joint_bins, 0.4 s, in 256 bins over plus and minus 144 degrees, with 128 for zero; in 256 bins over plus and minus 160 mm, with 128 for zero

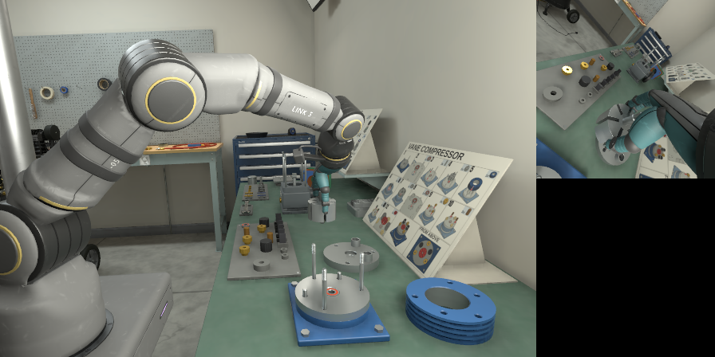R joints 11 41 46 76 7 57 -69, 501 259 169, 0 0 -100, 1 100 0, 55, tips 13 8 105, 20 76 107, 5 75 105. Torso joints 486. Base. Camera 359 -405 368, 4 98 -20, 100 -4 -4

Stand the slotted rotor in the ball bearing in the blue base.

142 124 130 136 132 131 118 126 128 128 128 128 128 128 128 128 128 128 128 128 128
